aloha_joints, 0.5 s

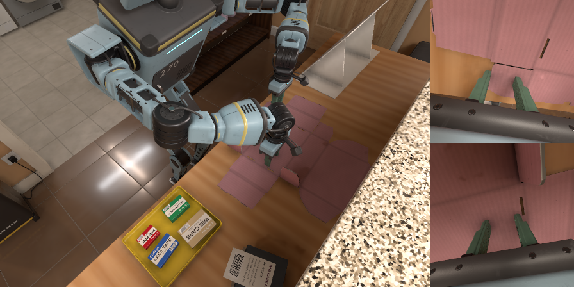R joints 117 11 -103 71 93 -77 58, 576 -44 815, 0 0 -100, 2 -100 0, 43. L joints 111 50 -96 117 -98 76 -111, 444 193 815, 1 -11 -99, 3 -99 11, 41. Torso joints 379. Base. Camera 790 -520 1590, -43 42 -80, 76 65 -7
[1.931, 0.864, -1.674, 2.035, -1.718, 1.321, -1.930, 0.37, 2.042, 0.192, -1.798, 1.233, 1.615, -1.340, 1.020, 0.39, 0.379, 0.000, 0.000, 0.000]

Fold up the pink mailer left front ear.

[1.941, 0.854, -1.657, 2.031, -1.694, 1.326, -1.927, 0.36, 2.014, 0.178, -1.811, 1.203, 1.603, -1.317, 1.008, 0.40, 0.378, 0.000, 0.000, 0.000]
